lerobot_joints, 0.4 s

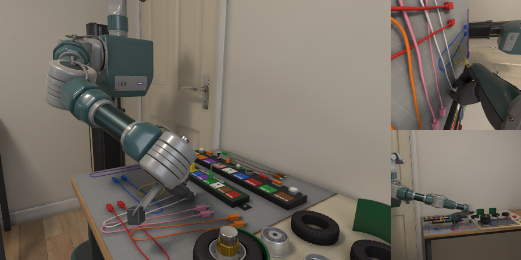R joints 74 21 -97 35 -41 103 -4, 570 -87 13, 2 72 -69, -100 2 0, 0, tips 15 36 124, 16 57 126, 6 44 70, -10 40 62, -21 39 56. Torso joints 637. Base. Camera 980 -445 293, -72 66 -21, 67 74 3
{"j1.pos": 74.5, "j2.pos": 21.5, "j3.pos": -97.3, "j4.pos": 34.8, "j5.pos": -40.6, "j6.pos": 102.8, "j7.pos": -3.9, "grip.pos": 0, "thumb_x.pos": 15.0, "thumb_y.pos": 36.4, "thumb_z.pos": 124.3, "index_x.pos": 15.9, "index_y.pos": 56.7, "index_z.pos": 126.1, "middle_x.pos": 5.9, "middle_y.pos": 43.8, "middle_z.pos": 70.2, "ring_x.pos": -9.6, "ring_y.pos": 40.0, "ring_z.pos": 61.8, "little_x.pos": -20.8, "little_y.pos": 39.4, "little_z.pos": 55.6, "t1.pos": 636.6, "forward.pos": 0.0, "left.pos": 0.0, "turn_left.pos": 0.0}

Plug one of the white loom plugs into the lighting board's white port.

{"j1.pos": 75.0, "j2.pos": 22.2, "j3.pos": -97.1, "j4.pos": 36.3, "j5.pos": -40.6, "j6.pos": 102.5, "j7.pos": -3.0, "grip.pos": 0, "thumb_x.pos": 16.5, "thumb_y.pos": 50.5, "thumb_z.pos": 119.7, "index_x.pos": 18.5, "index_y.pos": 40.7, "index_z.pos": 120.6, "middle_x.pos": 5.9, "middle_y.pos": 43.9, "middle_z.pos": 65.7, "ring_x.pos": -9.6, "ring_y.pos": 40.9, "ring_z.pos": 57.4, "little_x.pos": -21.0, "little_y.pos": 40.1, "little_z.pos": 53.4, "t1.pos": 636.6, "forward.pos": 0.0, "left.pos": 0.0, "turn_left.pos": 0.0}
